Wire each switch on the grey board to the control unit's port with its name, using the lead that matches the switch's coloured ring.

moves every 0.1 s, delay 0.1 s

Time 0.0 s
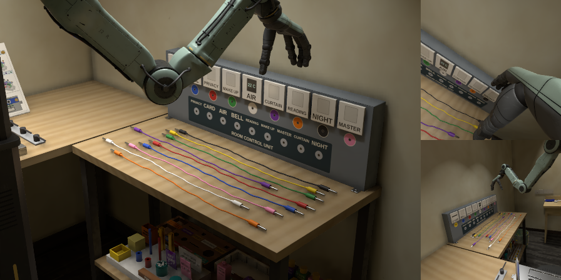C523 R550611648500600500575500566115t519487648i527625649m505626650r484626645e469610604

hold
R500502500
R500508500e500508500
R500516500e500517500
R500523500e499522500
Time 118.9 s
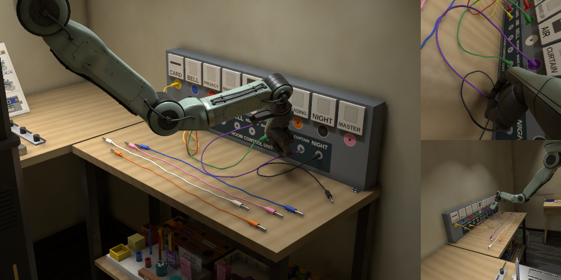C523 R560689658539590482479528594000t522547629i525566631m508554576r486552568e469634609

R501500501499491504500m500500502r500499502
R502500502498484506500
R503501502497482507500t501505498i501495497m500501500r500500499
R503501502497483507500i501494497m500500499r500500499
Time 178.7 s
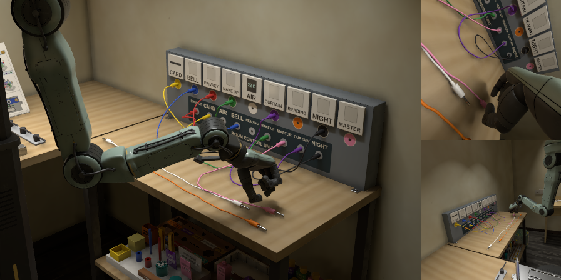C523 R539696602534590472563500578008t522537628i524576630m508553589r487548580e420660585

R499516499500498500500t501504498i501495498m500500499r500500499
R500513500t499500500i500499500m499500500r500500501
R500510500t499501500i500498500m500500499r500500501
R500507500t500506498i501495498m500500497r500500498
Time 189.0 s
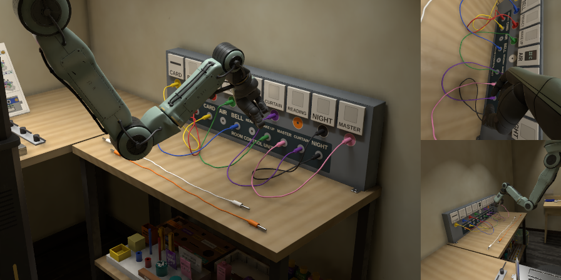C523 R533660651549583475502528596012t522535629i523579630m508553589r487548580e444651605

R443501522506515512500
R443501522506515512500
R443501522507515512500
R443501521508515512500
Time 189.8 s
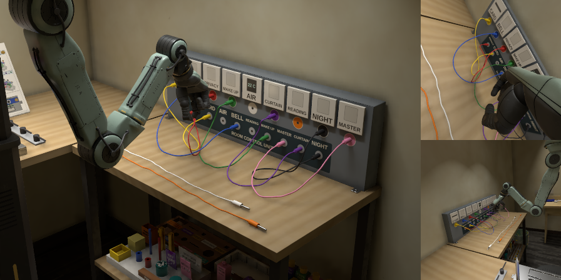C523 R484661669512597481536514592012t522535629i523579630m508553589r487548580e425657605

R442503520510515509500
R443506520510514508500
R446514519510514508500
R450525517510513507500
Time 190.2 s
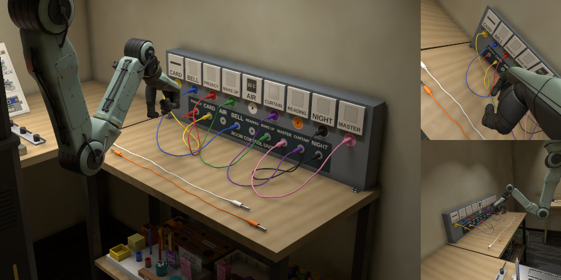C523 R455663680495600496557506582012t522535629i523579630m508553589r487548580e411660596

R456537515509511506500
R463545513508509505500
R471547510506508503500
R478543508505506502500
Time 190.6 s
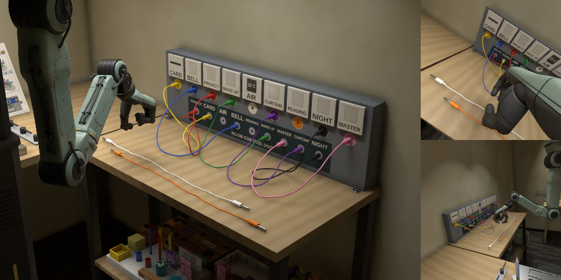C523 R436680686488599510569502572012t522535629i523579630m508553589r487548580e404661580

R484533506504504502500
R490521504503503501500
R495511501
R499504500
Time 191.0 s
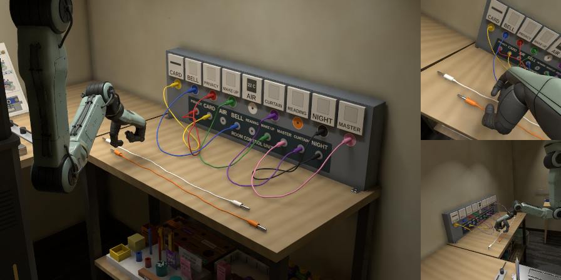C523 R430692689487598515573500568012t522535629i523579630m508553589r487548580e403661575

hold
hold
R498505503500500501500
R495510505t500501500i500499500
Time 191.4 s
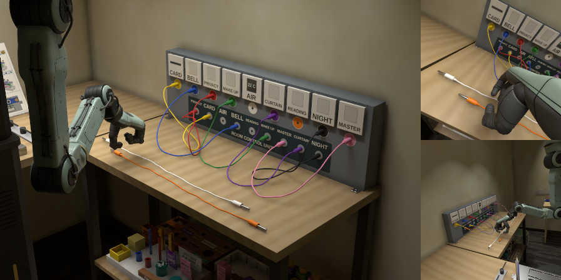C523 R430693689487598515573499568012t522535629i523579630m508553589r487548580e403661575

R492514506t501504499i501496499m500500499r500500499
R491516507t500501500i500499500m500500501r500500501
R493516505i500499500m500500501r500500501
R497514503t501506498i501494498m500500498r500500498
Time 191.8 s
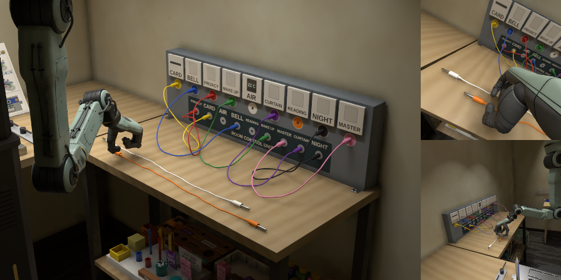C523 R426699692486598515573500568009t522537628i524577630m508553589r487548580e403661576

R499511501t500499500i500499500m499500500r500500499
R500510500t500501500i500499500m500500501
R500508500t500498501i500502501r500500501
R500505500i500501501
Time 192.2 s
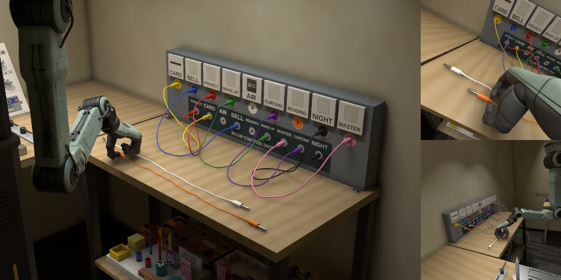C523 R426704692486598515573500568006t522538628i524574630m508553589r487548579e403661575

R500502500
hold
Rt500500501
hold
Rt500501501i500499500
Rt500504500i500495500
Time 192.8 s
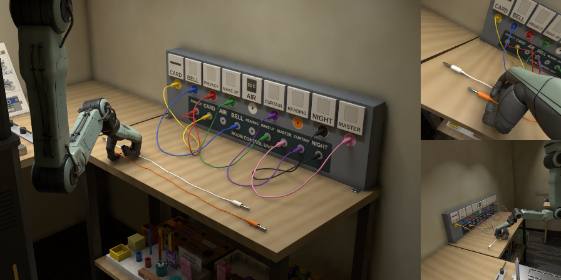C523 R426705692486598515573500568006t523538628i524575630m508553590r487548579e403661575

hold
Ri500495500
Rt500502500i501495500
Rt500502500i501495500
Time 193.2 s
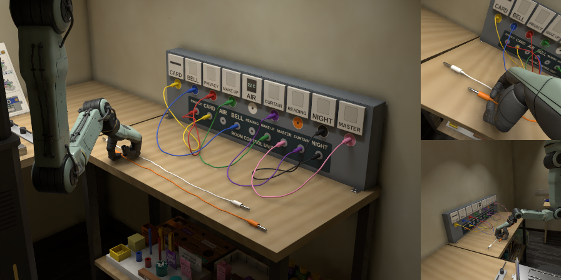C523 R426705692486598515573500568000t523542628i524569631m508553590r487548579e403661575

Rt500503500i501495500
Rt499503500i500495500
Rt500499500i500499500
Rt500503499i500496498m500500498r500500499
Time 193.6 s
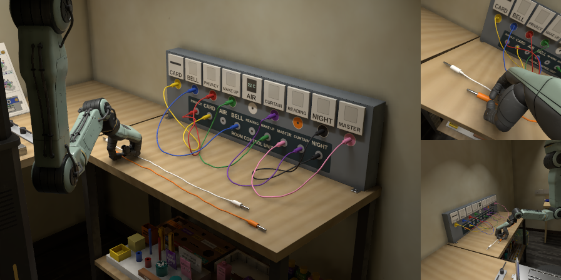C523 R426705692486598516574500568000t522544629i525565631m508553590r487548579e403661575

Rt501508497i502492496m500499496r500500497
Rt501510495i502490494r500500496
Ri502491495m500500496r500500496
R499498500t501509496m500500496r500500497
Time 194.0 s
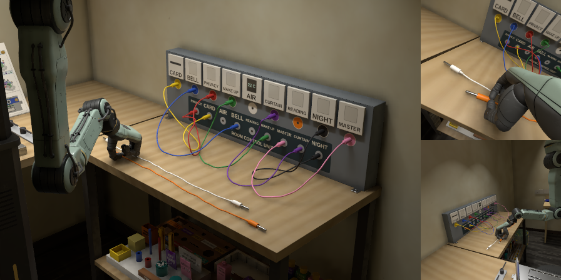C523 R426705692486598515573500568000t522545628i525564630m508552586r487548576e403661575

R500495500m500500496r500500497
R500491500t501507497i501492496m500500496r500501497
R500487500t501505498i500495497m500500496r500501497
R500484500t500504499i499495498m500500496r500501497
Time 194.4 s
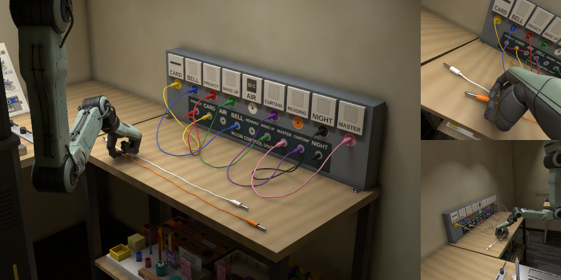C523 R426702692486598515573500568000t522545628i526564631m508552581r487549572e403661575

R500483501r500501497
R500489501m500501498
R500497500r500501498
hold
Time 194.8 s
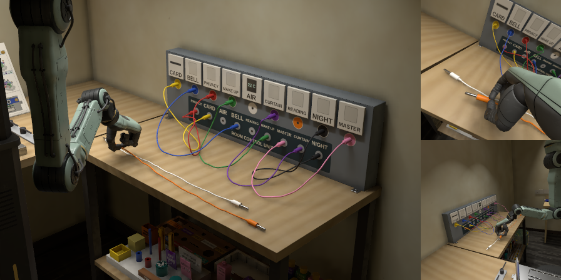C523 R426697692486598515573500568000t522545629i525564631m508553577r487551568e404661577

Rt501505498m500501499r500501499
R501498500500501501500
R507487499501504501500
R514473497501509500500
R522460495500515500500
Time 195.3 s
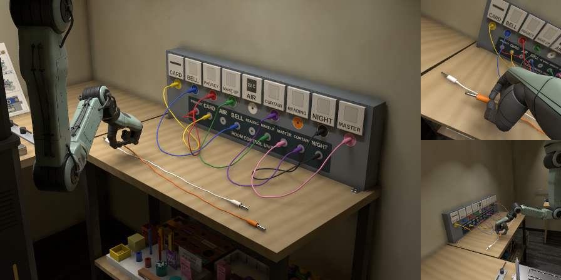C523 R428693692486598517576500564000t522545629i525564631m508554576r487551567e404661577

R528451493500519501500t501506497i501494496
R536450492501524501500t501507497i501493496
R542456491501527501500t502508496i502492495
R546465489501529501500t502509496i502491495
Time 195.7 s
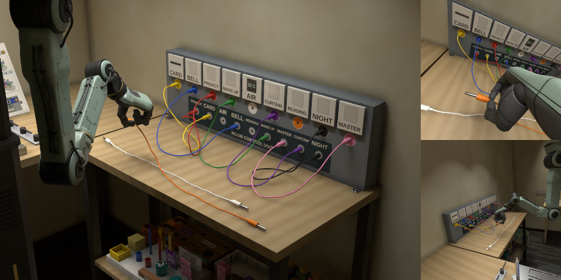C523 R442672689490597523593500537000t522545628i525564631m508554576r487551567e405661586

R549474488501531501500t502510495i502490494
R550484487501532500500
R551491487501532500500
R551497487501532500500
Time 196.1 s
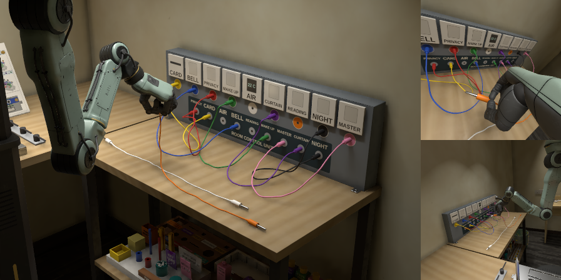C523 R466662683501596528599502486000t522545628i525564631m508554576r487551567e411659602

R550503488501532499500
R549508489502532498500
R548514490502532497500
R544525492502531497500
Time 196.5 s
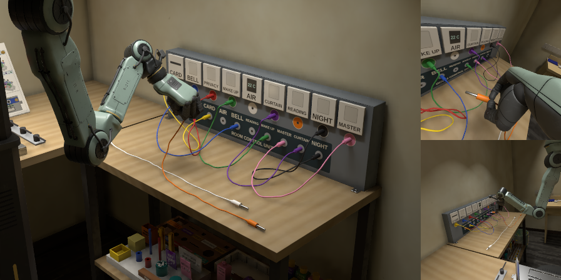C523 R486664679514595527585503447000t522546628i525564631m508554576r487551567e417657610

R539535496501530498500
R531540502500526499500
R524541507500521499500
R523536513500515499500
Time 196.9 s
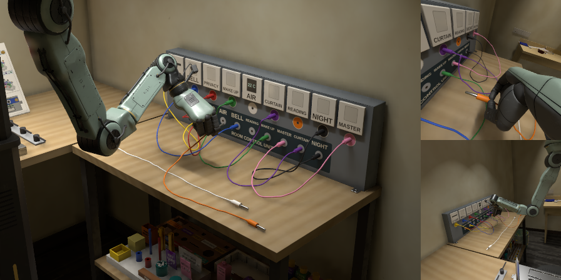C523 R501680678525595520556503418000t522545628i525564631m508554576r487551567e424653618

R527527519500509500500
R529518524501505500500
R527511526
R524507524
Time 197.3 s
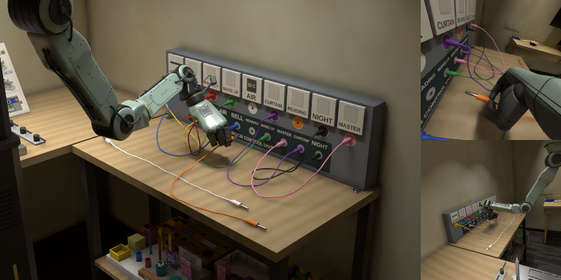C523 R513691687528594517545503411000t522545628i525564631m508554576r487551567e433646629

R521504520
R514503514
R508501508
R503500504
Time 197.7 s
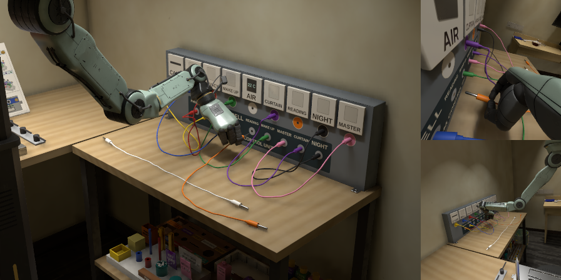C523 R521693694528594517545503411000t522545628i525564631m508554576r487551567e440637638

Rt501507497i501493496
Rt501504498i501495497r500501500
hold
hold
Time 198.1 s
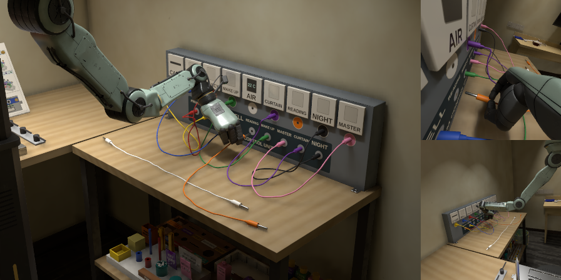C523 R522692695528594518545503411000t522545628i525564631m508554576r487552567e440637639

R501500500500499500500
R504500502500493499500
R506500505499487499500
R507500506500490499500t501505498
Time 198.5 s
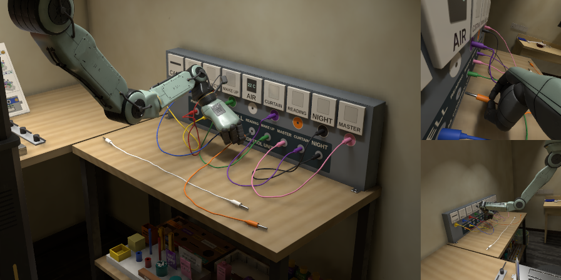C523 R523693696528594519552502415000t522545628i525564631m508554576r487552567e440638638

R507499506
R506499505500499500500
R505500505
hold
